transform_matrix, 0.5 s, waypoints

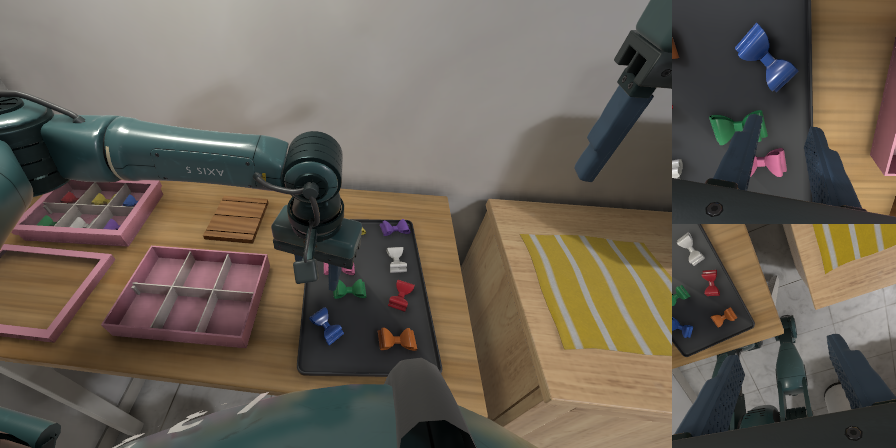R 375 -182 330, 0 0 -100, 0 -100 0, 68. L 386 105 70, 0 1 -100, 10 99 1, 36. Base. Head 12 46. Camera 108 17 493, 68 15 -72, 21 -98 0
right matrix: 1.000 0.000 0.001 0.375 0.000 -1.000 0.000 -0.182 0.001 0.000 -1.000 0.330; gripper: 0.068
left matrix: -0.995 0.101 -0.001 0.386 0.101 0.995 0.008 0.105 0.002 0.008 -1.000 0.070; gripper: 0.036
base: 0.000 0.000 0.000
head: 0.216 0.806

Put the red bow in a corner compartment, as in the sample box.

right matrix: 1.000 0.000 0.000 0.375 0.000 -1.000 0.000 -0.182 0.000 0.000 -1.000 0.330
left matrix: -0.976 0.219 0.002 0.419 0.219 0.976 0.003 -0.023 -0.001 0.003 -1.000 0.049
